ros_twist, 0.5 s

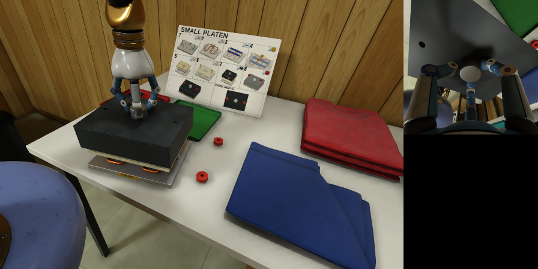R 449 40 153, 0 -1 -100, 17 -99 1, 33, tips 0 -25 145, 21 12 146, -21 13 146. Camera 109 -271 416, 74 30 -60, 42 -90 7

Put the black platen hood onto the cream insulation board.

twist: {linear: {x: 0.000, y: 0.001, z: -0.066}, angular: {x: 0.00, y: 0.00, z: 0.00}}
gripper: {position: 0.018}
thumb: {thumb_x: 0.000, thumb_y: 0.000, thumb_z: 0.000}
index: {index_x: 0.000, index_y: 0.000, index_z: 0.000}
middle: {middle_x: 0.000, middle_y: 0.000, middle_z: 0.000}
